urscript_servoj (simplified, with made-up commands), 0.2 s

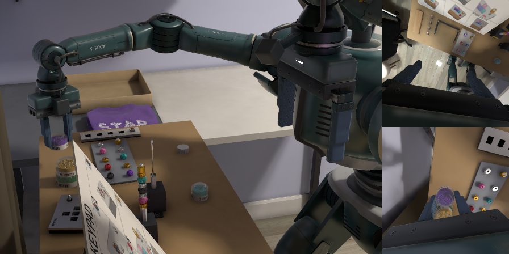R joints 102 39 -107 54 -77 88 -93, 596 -357 75, 1 1 -100, -96 -29 -1, 42. L joints -17 128 51 99 132 -108 38, 351 301 328, 0 0 -100, 0 -100 0, 110. Torso joints 318. Base. Camera 763 872 654, -35 -84 -42, -92 39 0
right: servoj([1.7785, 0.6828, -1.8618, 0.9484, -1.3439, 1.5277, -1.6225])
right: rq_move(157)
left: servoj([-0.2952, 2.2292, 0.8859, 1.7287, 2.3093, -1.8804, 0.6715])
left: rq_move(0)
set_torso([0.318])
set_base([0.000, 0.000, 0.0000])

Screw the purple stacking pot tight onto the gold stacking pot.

right: servoj([1.7841, 0.6292, -1.8188, 0.9469, -1.3535, 1.5667, -2.0177])
right: rq_move(177)
set_base([0.000, 0.000, 0.0001])
